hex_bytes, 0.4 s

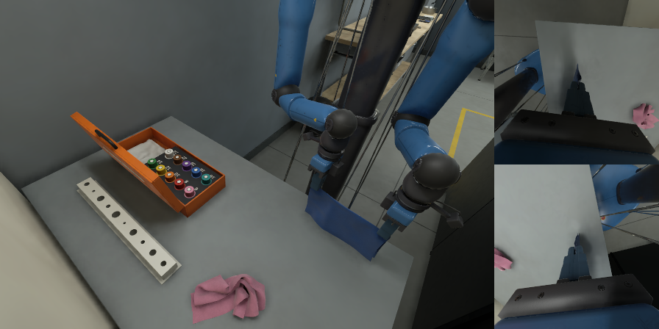R 240 555 501, -5 100 -4, 74 7 67, 2. L 391 555 338, -5 100 -4, -73 -6 -68, 2. Base. Camera 701, 3 69 73, 100 -4 0

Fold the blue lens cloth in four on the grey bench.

7FD7C98877C37E1800FEB7F683888481E7F6810FFC800800800
